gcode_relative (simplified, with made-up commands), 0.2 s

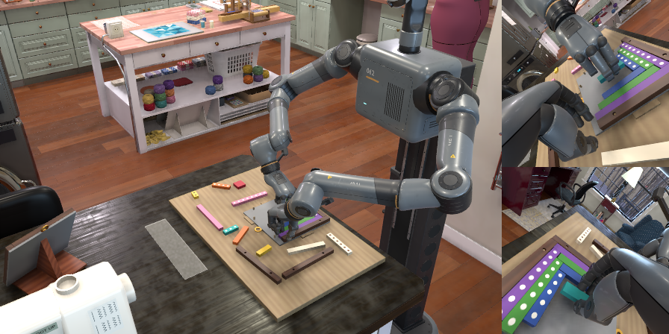R 443 -54 57, 0 3 -100, -9 100 3, 13, tips 17 31 124, 25 60 125, 6 61 124, -13 42 57. L 523 63 74, 0 -4 -100, -13 99 -4, 24, tips 16 -26 124, 25 -67 125, 6 -67 124, -13 -40 66. Base. Camera 1131 1016 997, -40 -76 -52, -88 48 -2

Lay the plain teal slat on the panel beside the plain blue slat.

T1 G91 G1 X-1.1 Y-0.5 Z-7.3 A0.0 B0.2 C-0.9 S0.0
T1 M100 (thumb) -0.3 -5.0 1.7
T1 M100 (index) 0.5 2.7 1.5
T1 M100 (middle) 0.0 2.1 1.1
T1 M100 (ring) -0.1 1.2 -0.8
T2 G91 G1 X16.5 Y-22.4 Z-1.4
